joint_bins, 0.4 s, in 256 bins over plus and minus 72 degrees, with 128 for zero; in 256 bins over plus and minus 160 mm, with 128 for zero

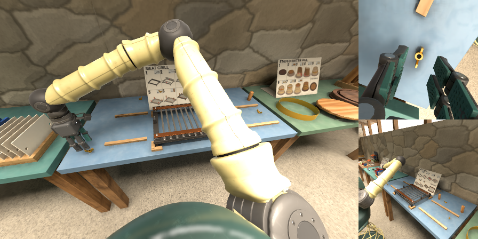R joints 120 9 64 98 -61 -68 -3, 664 161 70, 0 0 -100, -98 19 0, 40. Torso joints 464. Base. Head -31 41. Camera 122 -44 522, 65 -39 -65, -52 -86 0

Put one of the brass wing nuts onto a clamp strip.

125 127 124 129 124 133 132 91 128 128 128 128 128 128
